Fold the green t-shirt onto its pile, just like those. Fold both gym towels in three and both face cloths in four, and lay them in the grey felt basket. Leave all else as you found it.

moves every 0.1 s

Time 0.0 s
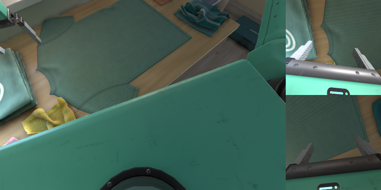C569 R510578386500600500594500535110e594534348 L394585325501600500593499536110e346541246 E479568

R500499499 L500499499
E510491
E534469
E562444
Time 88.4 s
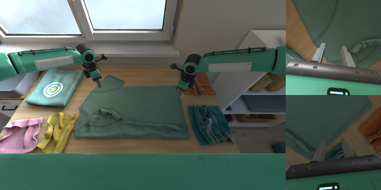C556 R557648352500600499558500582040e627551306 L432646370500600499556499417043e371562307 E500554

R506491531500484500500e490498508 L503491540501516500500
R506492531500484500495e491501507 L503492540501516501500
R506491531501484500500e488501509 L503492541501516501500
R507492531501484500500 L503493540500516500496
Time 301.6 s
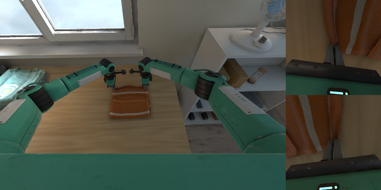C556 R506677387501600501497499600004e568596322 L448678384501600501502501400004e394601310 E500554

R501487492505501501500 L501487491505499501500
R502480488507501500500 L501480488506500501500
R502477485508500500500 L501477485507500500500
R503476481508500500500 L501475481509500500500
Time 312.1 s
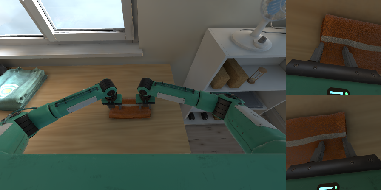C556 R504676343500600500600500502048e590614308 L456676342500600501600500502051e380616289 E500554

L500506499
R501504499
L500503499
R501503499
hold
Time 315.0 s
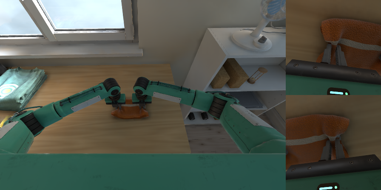C556 R500674343500600500600500502011e586614309 L461675342500600500600500501013e384617292 E500554

R502467501 L502466500500499499500
R504463502500500501500 L504462502
R507463505 L507462505500501500500
R513465509500501500500 L512464509
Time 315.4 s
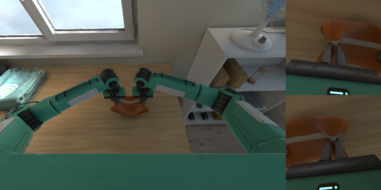C556 R501661344499600500600501502011e589609312 L463661344501600500600499502013e384613296 E500554

R517466513e512480508 L517465514
R522468517500501500500 L522467518500501500500
R526469520 L525469521e526484529
R527473521 L527472523500501501500e525474532
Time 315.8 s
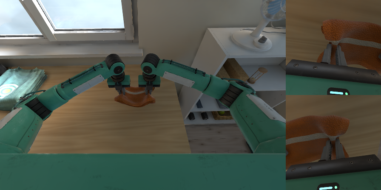C556 R510644352499600500600501500011e595600315 L472645352501600500600499500013e393607306 E500554

R526478521500501500500 L527477523e525475528
R521484516 L521484517
R513490509 L513491510
R505495504 L505495505
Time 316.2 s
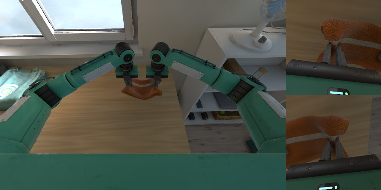C556 R519638359499600500600501499011e600595314 L481638359500600499600500500013e402600315 E500554

hold
hold
hold
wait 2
B500501500
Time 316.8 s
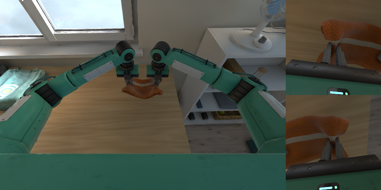C556 R520637360499600500600501499011e600595315 L482637360500600500600500500013e402600315 E500554

B500503500
R500499499 B501507500
B501511500
B501515500
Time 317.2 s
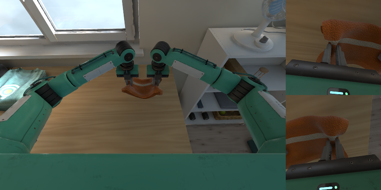C556 R519637360499600500600501499011e599595315 L481637361500600500600500500013e401600315 E500554

B502519500
B502522501
B502525501
B502529500
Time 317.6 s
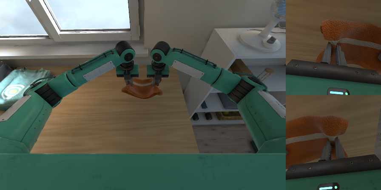C556 R520638360499600500600501499011e598595315 L481638360500600500600500500013e401600315 E500554

B503533500
B503536500
B504539501
B504542501
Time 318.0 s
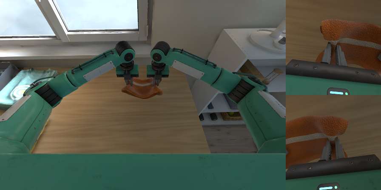C556 R520638360499600500600501499011e598595315 L481637360500600500600500500013e400600315 E500554

B504545500
B504548500
B504551501
B505554501
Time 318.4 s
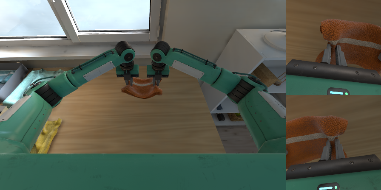C556 R520637360499600500600501499011e597595315 L481637360500600500600500500013e399600315 E500554

B505556501
B505559500
B505561500
B506563501
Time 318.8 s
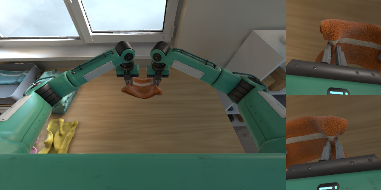C556 R520638360499600500600501499011e596595315 L481638360500600500600500500013e399600315 E500554

B506564501
B506566501
B505568501
B506569501
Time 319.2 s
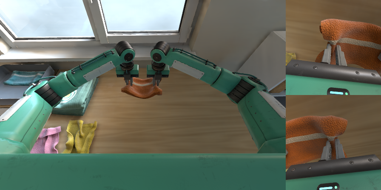C556 R520638360499600500600501499011e596595315 L481638360500600500600500500013e398600315 E500554

B506571501
B506572501
B506572500
B507573500
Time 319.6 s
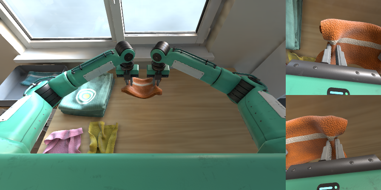C556 R520637360499600500600501499011e600595315 L482638360500600500600500500013e403600315 E500554

B507574501
B506574501
B506574501
B506573501
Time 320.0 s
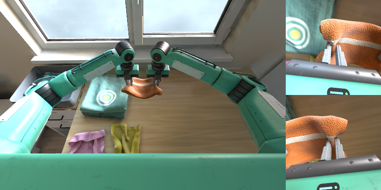C556 R520638360499600500600501499011e600595314 L482638360500600500600500500013e403600315 E500554

B507573501
B507573501
B506573501
B506572501
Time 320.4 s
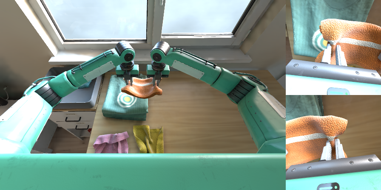C556 R520638360499600500600501499011e596595315 L481638360500600500600500500013e398600315 E500554

B506570501
B506569500
L501499499 B506568500
B506566501
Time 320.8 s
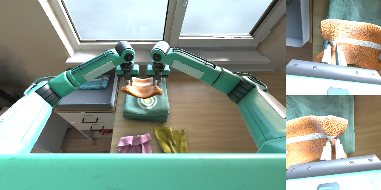C556 R520637360499600500600501499011e600595315 L482637360500600500600500500013e402600315 E500554

B506564501
B505562501
B505560501
B505558501
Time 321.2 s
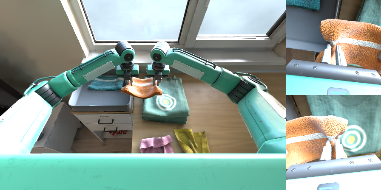C556 R520638360499600500600501499011e597595315 L482638360500600500600500500013e399600315 E500554

B505556500
B505553500
B504551501
B504548501
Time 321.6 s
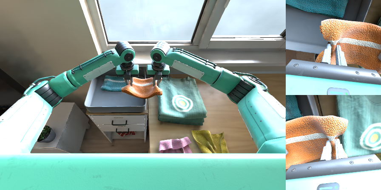C556 R520638360499600500600501499011e600595314 L482638360500600500600500500013e403600315 E500554

B504545500
B504541500
B503538500
B503535501
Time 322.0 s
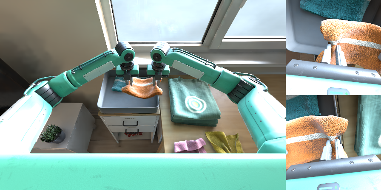C556 R520638360499600500600501499011e601595314 L482638360500600500600500500013e403600315 E500554

B503532501
B503529500
B502525500
B502521500
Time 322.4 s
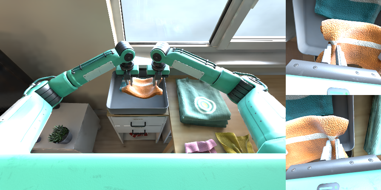C556 R520638360500600500600500499011e601595314 L482638360500600500600500500013e403600315 E500554

B501518500
B501514500
B501510500
B501507500
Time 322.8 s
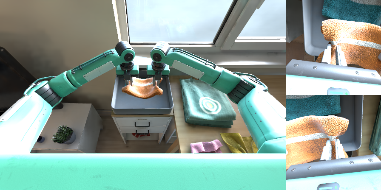C556 R520637360500600500600500499011e600595315 L482637360500600500600500500013e402600315 E500554

hold
hold
hold
hold
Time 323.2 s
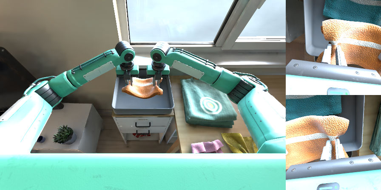C556 R520637360499600500600501499011e600595315 L482637360500600500600500500013e402600315 E500554

hold
hold
R500499502 L500499502
R500499506 L500499506
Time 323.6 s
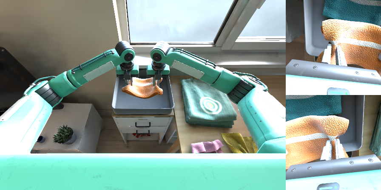C556 R520638360499600500600501499011e600595315 L482637361500600500600500500013e403600315 E500554

R500499512 L500500512
R500500518 L500501517
R500503523 L499502523
R500504527 L499503527
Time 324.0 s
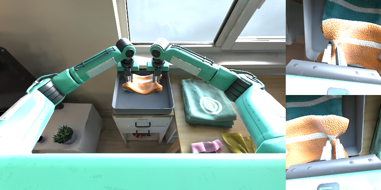C556 R520638369499600500600501499011e597594317 L481638369500600500600500500013e406598317 E500554

R500506528 L500506528
R500508527 L500508527
R501510523 L500510523
R500510519 L499511520
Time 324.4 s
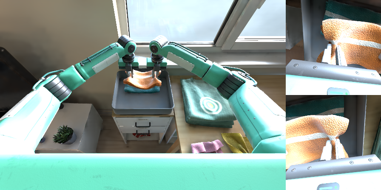C556 R520642381499600500600501499011e590593319 L481642381500600499600500500013e412597320 E500554

R500512516 L500512516
R500515513 L500514513
R500521510 L500520510
R499525508 L500525508
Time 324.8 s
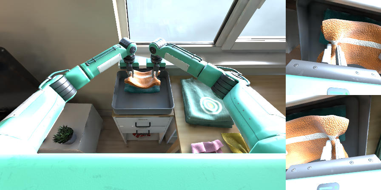C556 R520650387500600500600500499011e585594320 L481650388500600500600500500013e417598320 E500554

R499528507e486506501 L500529507
R500529506 L500530505
R500528504 L500528504
R500525502 L500524503
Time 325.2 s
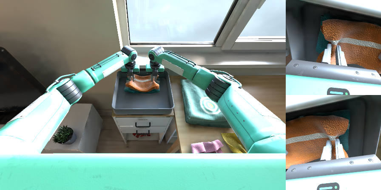C556 R520663390500600500600500499011e580598319 L481663390500600500600500500013e421602319 E500554

R500520501 L500520501e510503501
R500515501 L500515501
R501510500 L500509500
R500506499 L500506499
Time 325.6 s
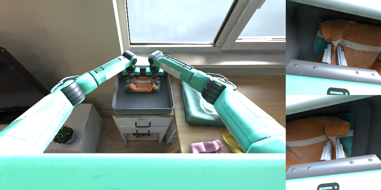C556 R520670391500600500600500499011e578601319 L481670391500600500600500500013e423603319 E500554

R500504499
hold
R500501498
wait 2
L500502498
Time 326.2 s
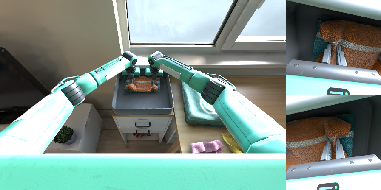C556 R520671392500600501600500499011e577601319 L481671392500600501600500500013e424604319 E500554

R501504498499499499500 L500504498
R501506498 L500506498499500500500
hold
R500502497 L500503498
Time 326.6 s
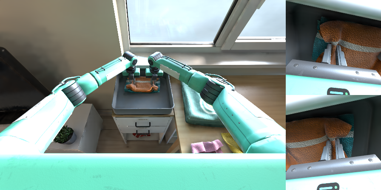C556 R520672392500600500600500500011e576601319 L482672392500600501600500500013e424604320 E500554

L499502498
R501501498 L499501497
hold
R501501498499500500510 L499502498499500500510
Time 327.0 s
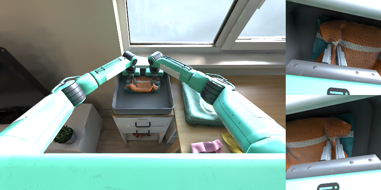C556 R520672392500600500600500500011e577601319 L482671392500600500600500500013e424604319 E500554

R501501498499500500505 L499504498499500500504
R502500498500500500504 L498506498499500500511
R504501498 L496503498
R505502498500500500508 L495500497500500500509
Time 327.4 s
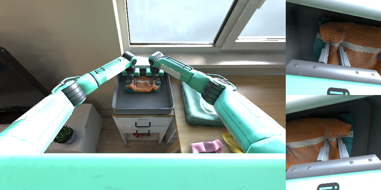C556 R521672391500600500600500500032e578601319 L481672392500600500600500499032e424604319 E500554

R505501499 L494500498
R504499499500500499508 L495501498500500500507
R506500499 L495501498
R505500499500500500508 L496500498499500501508
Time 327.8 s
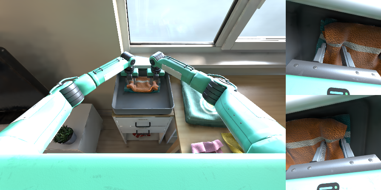C556 R523672391500600500600500500048e579601318 L479672392501600500600499499048e422604318 E500554

R506500499 L494500498
R505500499500500500506 L495500498500500501506
R505500499500500499500 L495501498
R504499498 L496501498500500500500
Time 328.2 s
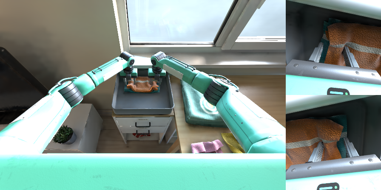C556 R524672391500600500600500500055e580602318 L477672392500600500600500499055e421604318 E500554

R503500499
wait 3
R502500499
hold
R502499499 L498500498
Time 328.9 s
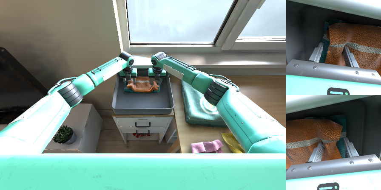C556 R525672391500600500600500500055e581602318 L477672392501600500600499499055e420604318 E500554

R504498499 L497499498
R507498499500500499493 L494499499500500501493
R510498499 L490499499
R515499499500500500485 L485499498500499501486
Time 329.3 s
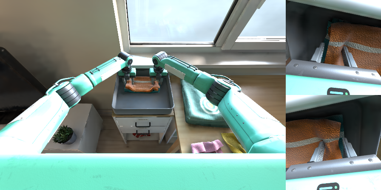C556 R527671391500600500600500500049e582601318 L475672392501600500600499499048e419604318 E500554

R521500499 L480499498
R523498499500501498497 L478498499499500502496
R517492498 L484492498
R510483497 L491483497
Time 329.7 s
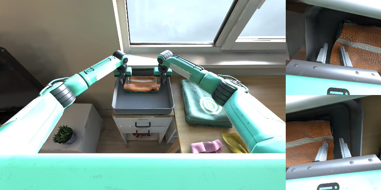C556 R534668391500600500600500500032e588601316 L468669391500600499600500500031e413604317 E500554

R505475495 L496475495
R501471492500500500507 L499471492500500500508
R499471490 L502471489
R498473488500500500512e508490502 L503473487500500500506
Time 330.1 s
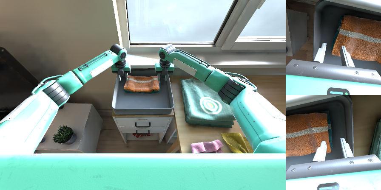C556 R534656388500600500600500500045e594598316 L468657388500600499600500500045e408601317 E500554

R498475486 L503475486
R499476484500500500505 L503476484500500500505e491492501
R499478483 L503478483
R499481482499500500503 L502480482500500500503
